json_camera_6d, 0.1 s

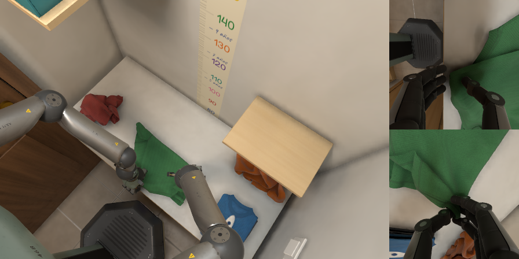R 1 205 1100, 14 15 98, 4 -99 14, 0, tips 0 -4 142, 23 2 144, 0 12 148, -23 1 144. L -256 239 1135, -2 39 92, 62 -72 32, 29, tips 0 24 144, 23 -23 146, 0 -23 146, -23 -23 146. Base. Camera 1176, 1 -35 -94
{"right": {"position": [0.001, 0.205, 1.100], "rotation": [-0.989, -0.018, 0.149, 0.039, -0.989, 0.141], "gripper": 0.000, "thumb": [0.000, -0.004, 0.142], "index": [0.023, 0.002, 0.144], "middle": [0.000, 0.012, 0.148], "ring": [-0.023, 0.001, 0.144]}, "left": {"position": [-0.256, 0.239, 1.135], "rotation": [-0.784, -0.579, 0.224, 0.620, -0.718, 0.316], "gripper": 0.029, "thumb": [0.000, 0.024, 0.144], "index": [0.023, -0.023, 0.146], "middle": [0.000, -0.023, 0.146], "ring": [-0.023, -0.023, 0.146]}, "base": [0.000, 0.000, 0.000]}

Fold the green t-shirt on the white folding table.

{"right": {"position": [0.002, 0.205, 1.100], "rotation": [-0.989, -0.018, 0.150, 0.039, -0.989, 0.141], "gripper": 0.000, "thumb": [0.000, 0.002, 0.139], "index": [0.023, 0.003, 0.144], "middle": [0.000, 0.002, 0.144], "ring": [-0.023, 0.001, 0.144]}, "left": {"position": [-0.256, 0.241, 1.141], "rotation": [-0.784, -0.579, 0.225, 0.620, -0.719, 0.314], "gripper": 0.025, "thumb": [0.000, 0.020, 0.144], "index": [0.023, -0.020, 0.146], "middle": [0.000, -0.020, 0.146], "ring": [-0.023, -0.021, 0.146]}, "base": [0.000, 0.000, 0.000]}
